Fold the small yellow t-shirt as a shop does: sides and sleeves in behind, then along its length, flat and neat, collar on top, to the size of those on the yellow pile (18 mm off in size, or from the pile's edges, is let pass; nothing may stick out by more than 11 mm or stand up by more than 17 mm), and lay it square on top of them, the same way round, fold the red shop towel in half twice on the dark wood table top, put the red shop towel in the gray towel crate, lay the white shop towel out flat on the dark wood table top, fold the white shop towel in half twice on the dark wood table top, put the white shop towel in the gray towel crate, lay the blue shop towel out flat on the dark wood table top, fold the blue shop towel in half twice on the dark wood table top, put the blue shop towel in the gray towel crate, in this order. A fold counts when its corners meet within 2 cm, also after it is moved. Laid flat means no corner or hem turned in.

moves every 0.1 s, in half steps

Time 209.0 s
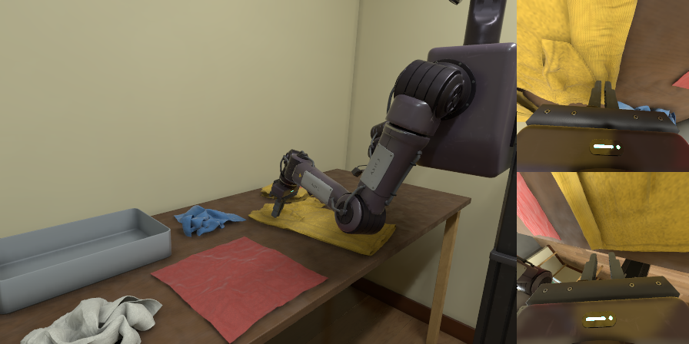C514 R590596504477580445571553546022e669518574 L515611529472594519442499419006e560572435

R511488551506528479503 L502480498500500500505
R509490551506528479500 L503480496
R507492548504528478500 L501482496
R503492547504528480500 L501482496
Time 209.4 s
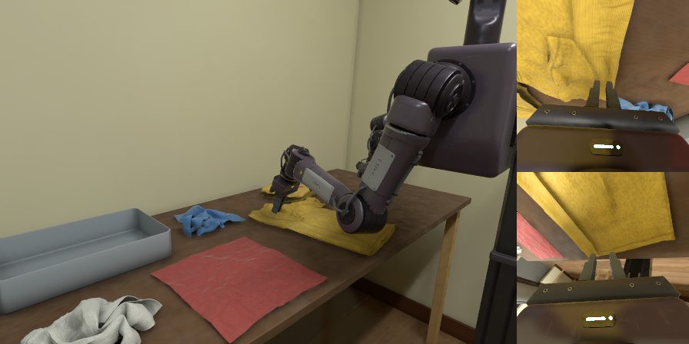C514 R592594516479585452587539530025e673514574 L515607528472594519442499419011e561572436

R502494543506528481503 L501484496500500500504
R500496541506530479500 L502486498
R496498540504530480500 L502486498
R495500538501532486500e498490502 L503486496
